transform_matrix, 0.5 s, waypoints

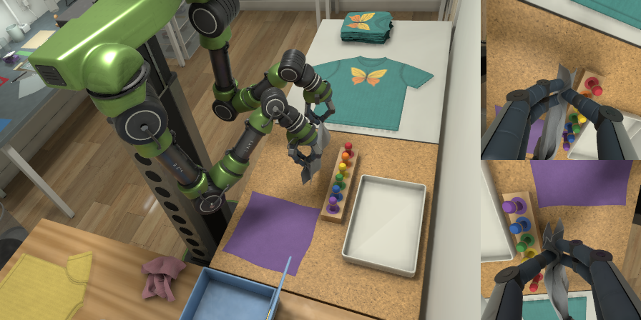R 377 29 174, -1 0 -100, -100 0 1, 0, tips 0 -13 143, 12 1 145, -12 3 144. L 375 216 173, -1 0 -100, 97 22 -1, 0, tips 0 9 143, 12 -5 145, -12 -4 145. Camera 664 -714 1096, -39 56 -73, 91 37 -20
right matrix: 0.001 -1.000 -0.013 0.377 -1.000 -0.001 -0.001 0.029 0.001 0.013 -1.000 0.174; gripper: 0.000; thumb: 0.000 -0.013 0.143; index: 0.012 0.001 0.145; middle: -0.012 0.003 0.144
left matrix: -0.223 0.975 -0.008 0.375 0.975 0.223 -0.002 0.216 0.000 -0.008 -1.000 0.173; gripper: 0.000; thumb: 0.000 0.009 0.143; index: 0.012 -0.005 0.145; middle: -0.012 -0.004 0.145

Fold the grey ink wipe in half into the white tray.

right matrix: 0.010 -1.000 -0.014 0.409 -1.000 -0.010 -0.002 0.011 0.002 0.014 -1.000 0.216; thumb: 0.000 -0.007 0.140; index: 0.012 -0.006 0.142; middle: -0.012 0.001 0.142
left matrix: -0.174 0.985 -0.013 0.407 0.985 0.174 0.000 0.199 0.002 -0.013 -1.000 0.216; thumb: 0.000 0.003 0.141; index: 0.012 0.002 0.142; middle: -0.012 0.001 0.142
